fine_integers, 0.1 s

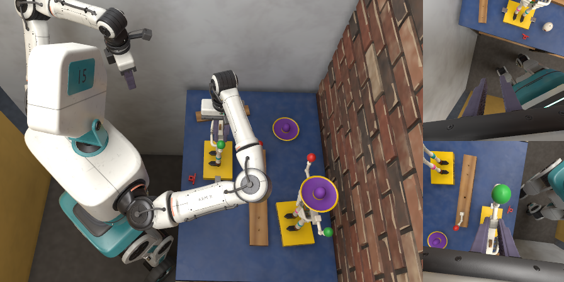R 402 -197 341, -13 -11 -99, -67 74 1, 19. L 301 118 456, -1 0 -100, -39 -92 0, 30. Base. Camera -40 -561 1474, 33 30 -90, 69 -72 1
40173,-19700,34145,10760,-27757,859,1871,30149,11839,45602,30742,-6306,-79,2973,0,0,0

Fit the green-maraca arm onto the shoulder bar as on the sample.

40173,-19699,33544,10745,-27759,858,0,30142,11848,45605,30741,-6305,-78,2973,-8,5,-3
